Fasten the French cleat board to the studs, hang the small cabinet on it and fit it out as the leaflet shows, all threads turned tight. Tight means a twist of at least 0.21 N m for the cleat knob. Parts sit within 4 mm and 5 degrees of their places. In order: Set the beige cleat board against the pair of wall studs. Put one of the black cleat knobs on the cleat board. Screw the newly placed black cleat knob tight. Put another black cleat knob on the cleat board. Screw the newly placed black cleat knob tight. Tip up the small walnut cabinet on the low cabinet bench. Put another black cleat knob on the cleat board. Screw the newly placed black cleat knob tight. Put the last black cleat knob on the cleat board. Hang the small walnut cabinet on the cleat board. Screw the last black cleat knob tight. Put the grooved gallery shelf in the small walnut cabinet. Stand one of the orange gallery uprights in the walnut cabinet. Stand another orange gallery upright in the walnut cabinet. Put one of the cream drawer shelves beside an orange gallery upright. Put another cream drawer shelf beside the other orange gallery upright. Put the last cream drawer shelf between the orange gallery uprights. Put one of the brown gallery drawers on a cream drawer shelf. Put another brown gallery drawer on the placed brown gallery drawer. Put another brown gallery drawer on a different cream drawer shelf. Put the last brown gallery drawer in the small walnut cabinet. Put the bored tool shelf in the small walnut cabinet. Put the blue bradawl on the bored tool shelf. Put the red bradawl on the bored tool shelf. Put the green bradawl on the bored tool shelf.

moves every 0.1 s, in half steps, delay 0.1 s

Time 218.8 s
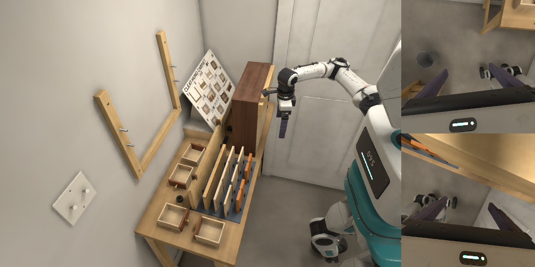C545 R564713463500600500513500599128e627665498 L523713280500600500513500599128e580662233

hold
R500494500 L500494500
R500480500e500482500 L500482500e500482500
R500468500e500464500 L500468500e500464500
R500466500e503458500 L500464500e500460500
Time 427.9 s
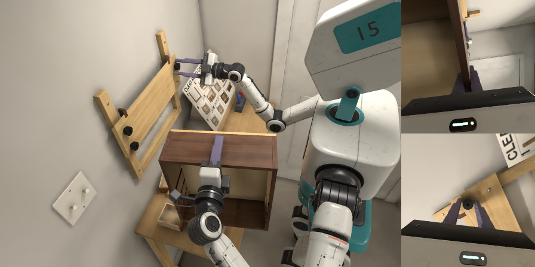C545 R451639494406500535480583447042e559700462 L493635376518501598500400501012e527672264

R503500501599498463500e533470590
R503498501600500465500
R503498501598500464500e533454581
R502498499598498464500
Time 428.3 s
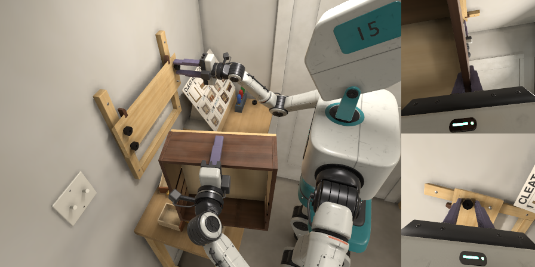C545 R451640494406500535504599510042e566694481 L493635376518500598500400501012e527672264

R503498501598498464500
R502500499598500464500e523440556
R502498499599500463500
R503498501599500463500
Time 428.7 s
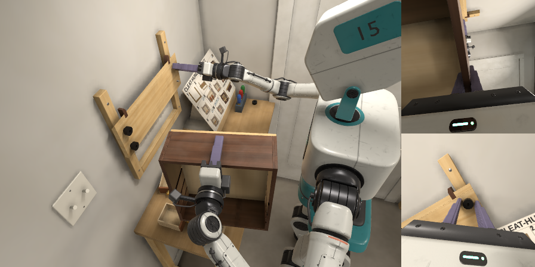C545 R451640494406499535529554579042e572683495 L493635376518500598500400500012e527672264

R503500501598500464500
R503498501598500464500e517436532
R502498499598500461500
R503498501598500461500
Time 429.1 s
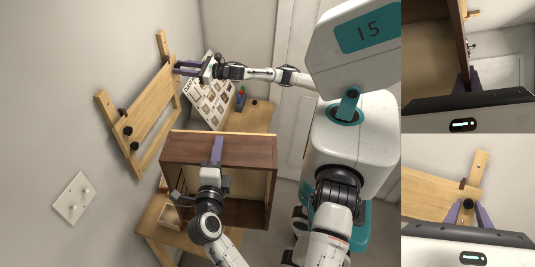C545 R451640494406499535534477591042e576670504 L493635376518500598500400500012e527672264

R503500501599500463500
R503498501599498463500e514442515
R502498499598500464500
R503498501598500464500
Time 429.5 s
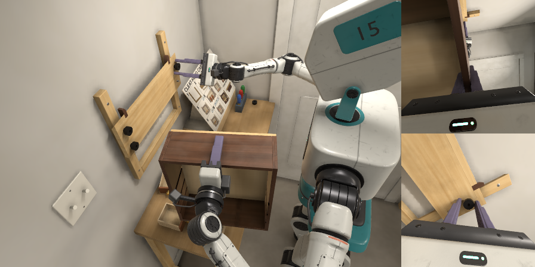C545 R451640494406500534517414547042e578657507 L493635376518500598500400500012e527672264

R502500499599500463500e507444503
R502498499599500463500
R502498499599500463500
R503498501599500463500e504446495
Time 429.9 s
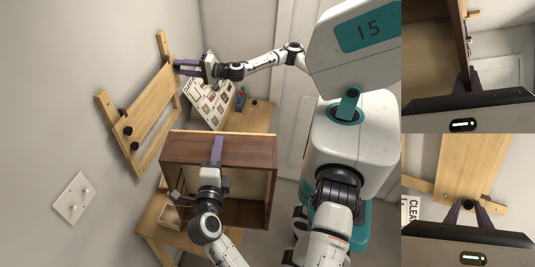C545 R451640494406500534491404475042e580646508 L493635376518500598500400500012e527672264

R503498501598500464500
R503498501598500464500
R502500499599500463500e502444487
R502498499599500463500
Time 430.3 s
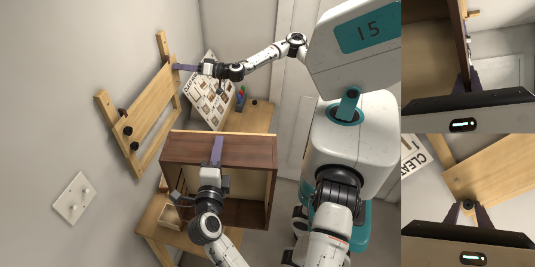C545 R451640494406499534470452418042e581635507 L493635376518500598500400500012e527672264

R502498499599500463500
R503500501598500464500e499442475
R503498501598500464500e499446475
R503498501599502463500e497468483
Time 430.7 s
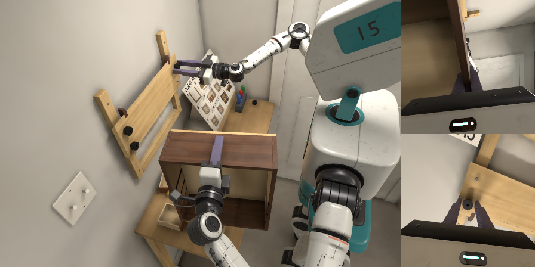C545 R451640494406499534467529410042e581622503 L493635376518500598500400500012e527672264

R503500501577502472493e500490496
R502500499536500485500
hold
R502498499500500500500
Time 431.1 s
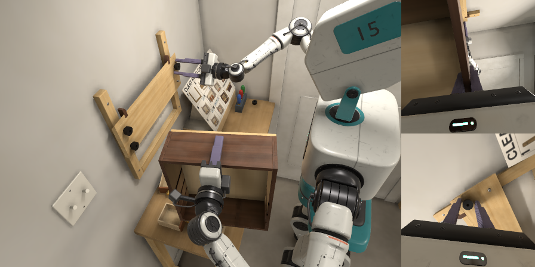C545 R451640495406499534477576439042e580618501 L493635376518500598500400500012e527672264

R503498501500500500493
hold
R502500499498500501493
hold
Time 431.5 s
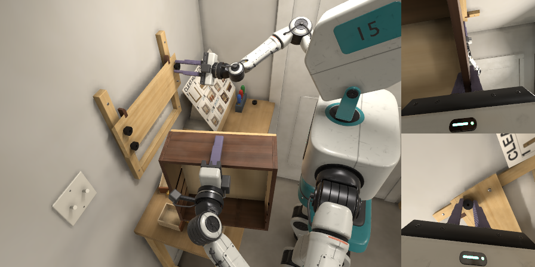C545 R451640494406500534478577440029e581618501 L493635376518500598500400500012e527672264

R502500499477500509493
R502500499439500523500
R502500499410500533500
R502500499401500537500
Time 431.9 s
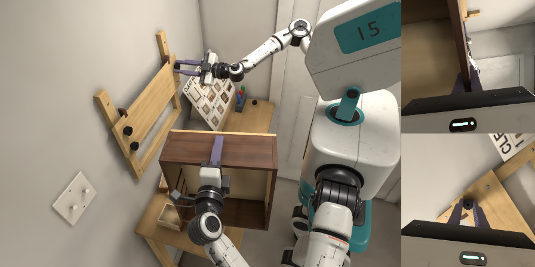C545 R451640494406500534474567430029e581622503 L493635376518500598500400500012e527672264

R502500499401500537500
R502500499401500537500
R502500499399500538500e497552511
R502500499399500538500
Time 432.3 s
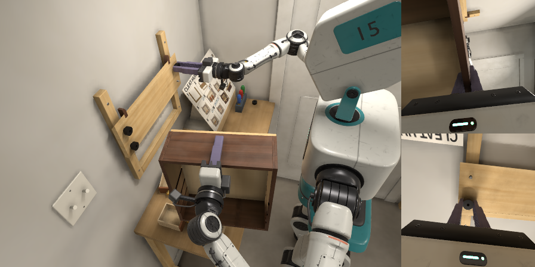C545 R451640494406500534466495406029e581635507 L493635376518501598500400501012e527672264

R502500499401500537500
R502500499401500537500
R502500499399500538500e493548500
R502500499399500538500
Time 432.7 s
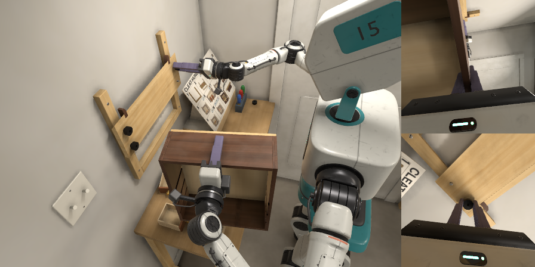C545 R451639494406500534480419445029e580646508 L493635376518500598500400501012e527672264

R502500499401500537500
R502500499401500537500
R502500499401500537500
R502500499401500537500e490552487
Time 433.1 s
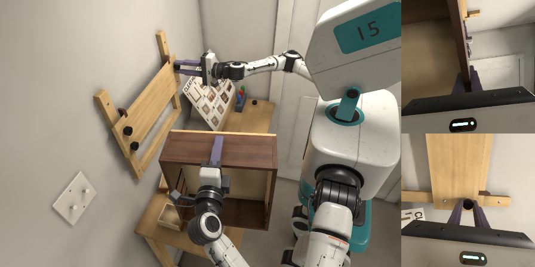C545 R451639494406500534507402517029e578657507 L493635376518500598500400501012e527672264

R502500499401500537500
R502500499401500537500
R502500499401500537500
R502500499401500537500e483558468
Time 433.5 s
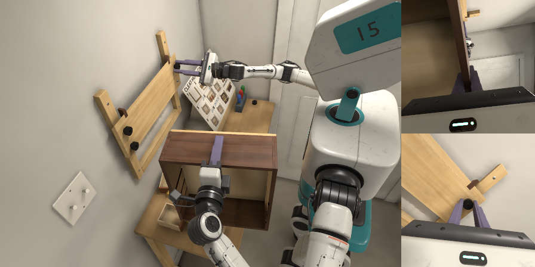C545 R451639494406500534529445578029e576669504 L493635376518500598500400501012e527672264

R502500499401500537500
R501500497401500537500
R501500497401500537500e476558449
R501500497401500537500
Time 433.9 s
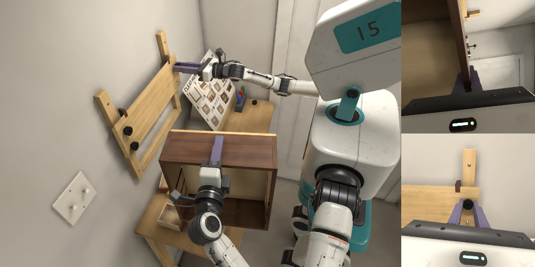C545 R451639495406500534533522592029e571683495 L493635376518500598500400500012e527672264

R501500497401500537500
R501500497401500537500e471548429
R501500497401500537500
R501500497401500537500
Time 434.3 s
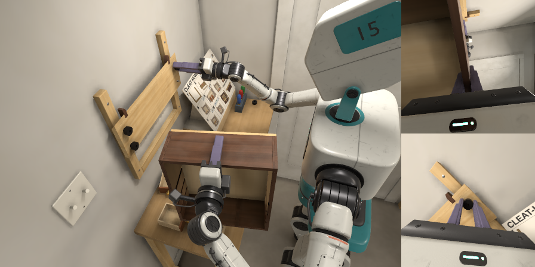C545 R451639495406500534518585549029e566694482 L493635376518500598500400500012e527672264

R501500497401500537500
R501500497401500537500e468518409
R501500497401500537500
R501500497401500537500e472500416
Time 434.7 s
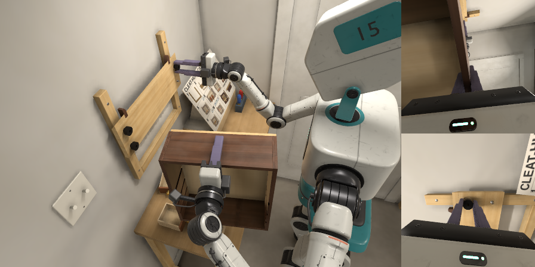C545 R451639495406500534491597477029e559700463 L493635376518500598500400500012e527672264

R501500497401500537500e482496443
R501500497402500536500e485494453
R501500497423500528500
R501500497462500514500
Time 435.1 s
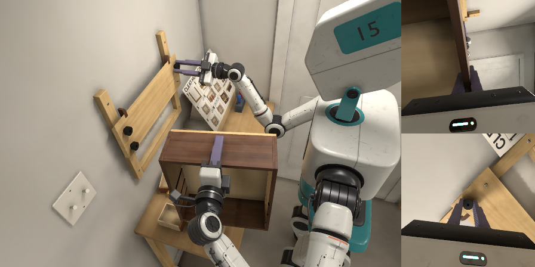C545 R451639495406500535472558424029e554699448 L493635376518500598500400500012e527672264

hold
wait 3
R501500497502500499515
R501500497502500499513
hold
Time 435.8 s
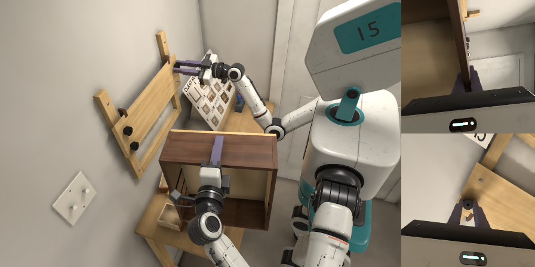C545 R451639495406500534467533411029e553698444 L493635376518500598500400500012e527672264

hold
hold
hold
R503496501524500493500
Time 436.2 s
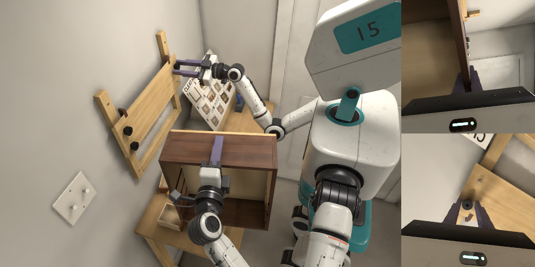C545 R451640494406500534468534412042e553699444 L493635376518500598500400500012e527672264

R503496501564500478500e522512566
R503498501591500468500
R503500501599500463500
R502500499599498463500e532490600
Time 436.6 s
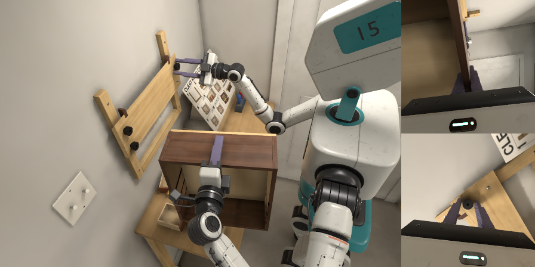C545 R451640494406500535477577440042e556700455 L493635376518501598500400501012e527672264

R502498499599498463500
R501500502598498464500e534472594
R503498501598500464500
R503498501598500464500e533456581
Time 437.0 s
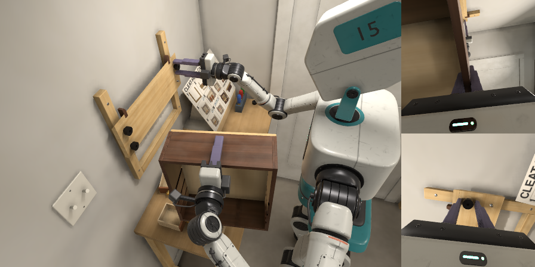C545 R451640494406500534500600501042e563697476 L493635376518500598500400501012e527672264

R502498499599498463500
R503498501599498463500
R503500501598500464500e527442561
R502498499598500464500
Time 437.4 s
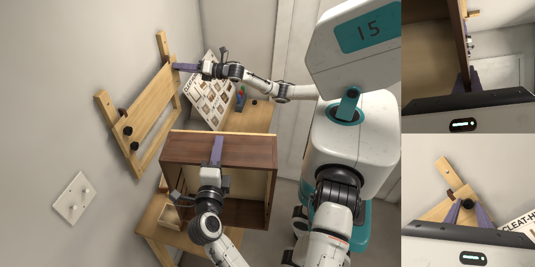C545 R451640494406500534525569568042e570686491 L493635376518500598500400500012e527672264

R503498501599500463500
R503498501599498463500
R502500499598498464500e518438534
R502498499598500464500
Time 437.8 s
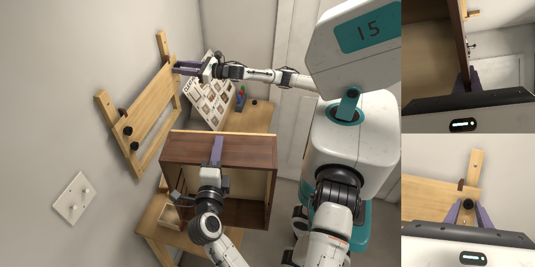C545 R451640494406499534534496594042e574674501 L493635376518500598500400500012e527672264

R503498501599500463500
R503498501599500463500e514438519
R503498501598500464500
R502498499598500464500
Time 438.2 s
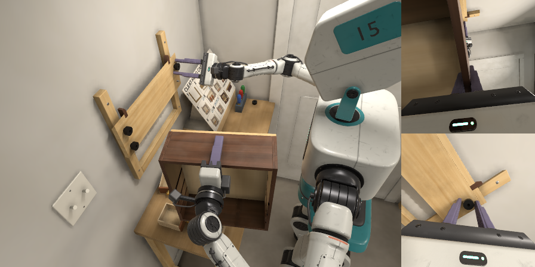C545 R451640494406499534521419555042e578661507 L493635376518500598500400500012e527672264

R502500499599500463500
R503498501599500463500e507444503
R503498501599500463500
R502498499599500463500
